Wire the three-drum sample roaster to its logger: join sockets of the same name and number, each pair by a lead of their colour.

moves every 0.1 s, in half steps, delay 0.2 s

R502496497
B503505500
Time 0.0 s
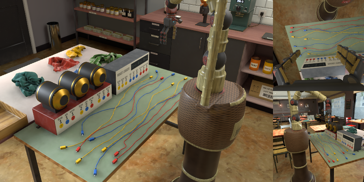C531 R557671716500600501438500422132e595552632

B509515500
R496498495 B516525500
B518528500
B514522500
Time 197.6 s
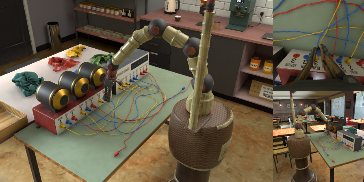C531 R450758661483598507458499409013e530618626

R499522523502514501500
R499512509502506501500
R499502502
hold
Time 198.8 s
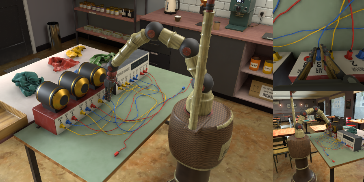C531 R448765672485598510445500417013e526624631

R485488511503500507500
R485488511
R481488514504500508500
R480486515
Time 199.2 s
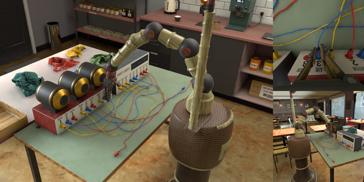C531 R447765672484598510444500417013e525625631

R477486516
R473486518
R471486521
R471486521506500509500
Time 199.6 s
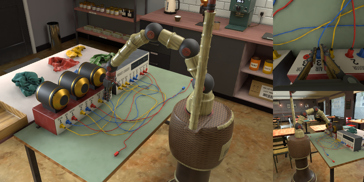C531 R446765673485598510444500417013e524626632

R472486520
hold
hold
R489492509502500504510
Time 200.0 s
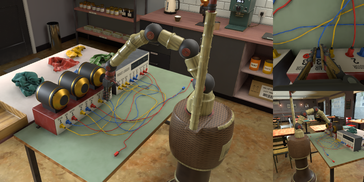C531 R445765673485598511444500417013e523627632

R499496502499500502500
R502498501499500502500
R502498501
R507496497502500501500
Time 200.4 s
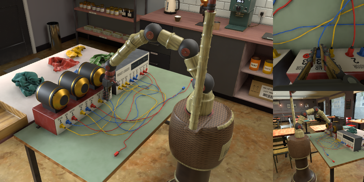C531 R444765674485598509444500417020e523626632

hold
hold
hold
hold
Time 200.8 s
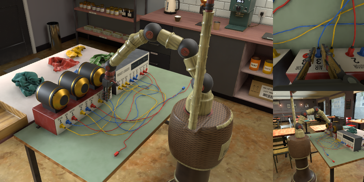C531 R445765673485598510445500417023e524625632

hold
hold
R512482493
R522468489500502500500
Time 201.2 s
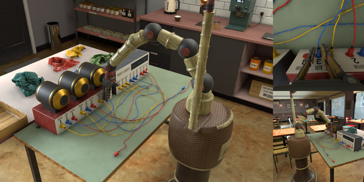C531 R445765673485598510445500417023e524626632

R540454491500508500500
R560454497500516500500
R581466516500524500500
R596484534500528500500
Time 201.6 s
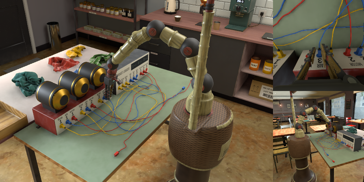C531 R454757672485598512438500421023e531618629

R603498544498530499500
R605502548498530499500
R605502548501530498500
R608502547501530498500
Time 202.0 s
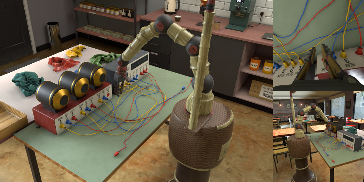C531 R473757679487598513425499434023e541612631

R607500546501530498500
R608502547501530498500
R607502549501530498500
R607502549501530498500
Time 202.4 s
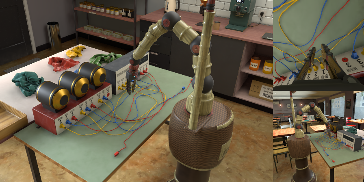C531 R495758689491598516412499452023e551609635

R608504547499530497500
R605502548501530498500
R605502548501530498500
R605502548501530498500
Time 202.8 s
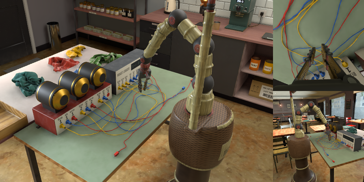C531 R519759700495598517403499474023e561607639

R608504547501530498500
R608502547501530498500
R605500548501530498500
R605500548501530498500
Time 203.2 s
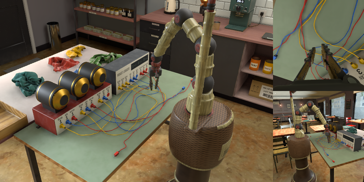C531 R539760708498598518400499493023e570607643

R605502548501530498500
R605502548501530498500
R605502548501530498500
R605502548501530498500
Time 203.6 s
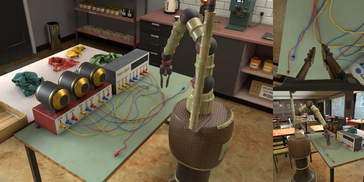C531 R561761718502598518401499515023e579608649

R607504546501530498500
R604506547502530497500
R595514541501530496500
R582522536499528497500
